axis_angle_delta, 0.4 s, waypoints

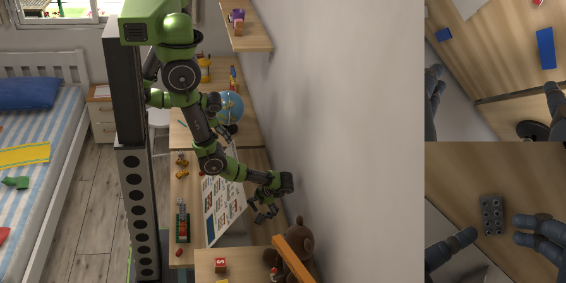R 423 -154 37, -2 1 -100, 84 -54 -2, 38, tips 0 -28 129, 12 27 131, -12 27 131. L 264 238 165, 36 -10 -93, -74 58 -35, 126, tips 0 73 146, 12 -72 147, -12 -72 147. Base. Camera 73 -1266 1305, 9 79 -61, 100 -9 2

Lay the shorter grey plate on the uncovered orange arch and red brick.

right position: -0.2 0.0 -1.3; gripper: 3.8; thumb: 0.0 0.0 0.0; index: 0.0 0.0 0.0; middle: 0.0 0.0 0.0
left position: 0.0 0.0 0.0; gripper: 11.0; thumb: 0.0 -1.1 -0.1; index: 0.0 1.0 -0.1; middle: 0.0 1.0 0.0
